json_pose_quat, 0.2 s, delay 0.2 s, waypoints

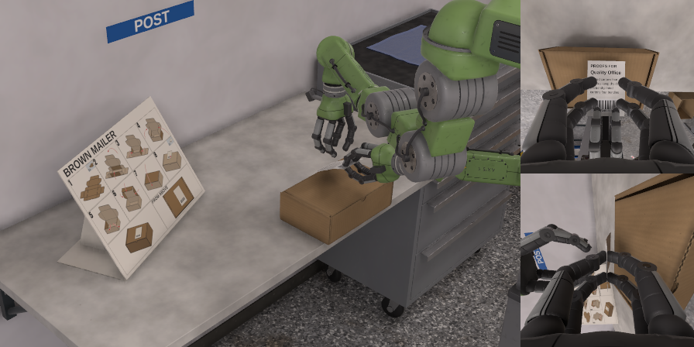R 477 -43 151, 92 0 -39, -39 0 -92, 0, tips 19 -5 145, 18 4 145, -18 4 145, -18 -6 145. L 539 -44 176, -5 0 -100, 0 -100 0, 30, tips 18 23 146, 18 -23 147, -18 -23 147, -18 23 146. Base. Camera -575 1365 1161, 60 -61 -51, -71 -70 0
{"right": {"position": [0.477, -0.043, 0.151], "rotation": [0.390, -0.588, 0.591, -0.391], "gripper": 0.000, "thumb": [0.019, -0.005, 0.145], "index": [0.018, 0.004, 0.145], "middle": [-0.018, 0.004, 0.145], "ring": [-0.018, -0.006, 0.145]}, "left": {"position": [0.539, -0.044, 0.176], "rotation": [0.001, -1.000, 0.002, 0.025], "gripper": 0.030, "thumb": [0.018, 0.023, 0.146], "index": [0.018, -0.023, 0.147], "middle": [-0.018, -0.023, 0.147], "ring": [-0.018, 0.023, 0.146]}, "base": [0.000, 0.000, 0.000]}

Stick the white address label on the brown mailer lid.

{"right": {"position": [0.465, -0.041, 0.122], "rotation": [0.328, -0.625, 0.628, -0.329], "thumb": [0.019, 0.024, 0.126], "index": [0.018, -0.032, 0.116], "middle": [-0.018, -0.032, 0.118], "ring": [-0.018, 0.033, 0.115]}, "left": {"position": [0.528, -0.042, 0.143], "rotation": [0.000, -1.000, 0.000, 0.028], "middle": [-0.018, -0.023, 0.146]}, "base": [0.000, -0.001, 0.000]}
